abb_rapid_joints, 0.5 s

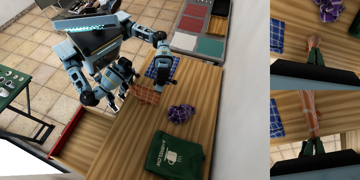R joints 101 15 -71 112 76 -106 66, 413 -6 998, 13 6 -99, 43 -90 1, 12. L joints 117 14 -90 64 93 -93 75, 604 88 1002, 0 0 -100, 43 -90 0, 4. Torso joints 435. Base. Camera 876 -331 1852, -40 31 -86, 67 74 -5
T_ROB_R: MoveAbsJ [100.9,15.0,-71.2,112.2,76.3,-105.9,66.1], vmax, fine, tool0;
T_ROB_R: g_MoveTo 12.1;
T_ROB_L: MoveAbsJ [117.4,14.2,-89.7,64.0,93.1,-92.8,75.5], vmax, fine, tool0;
T_ROB_L: g_MoveTo 4.2;
Set_torso [435.4];
Set_base [0.0,0.0,0.0];

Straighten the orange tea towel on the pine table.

T_ROB_R: MoveAbsJ [99.6,26.3,-69.1,123.3,79.2,-106.6,70.6], vmax, fine, tool0;
T_ROB_R: g_MoveTo 6.1;
T_ROB_L: MoveAbsJ [117.8,3.2,-90.0,57.3,93.7,-92.0,75.4], vmax, fine, tool0;
T_ROB_L: g_MoveTo 1.5;
Set_base [14.0,32.9,4.4];
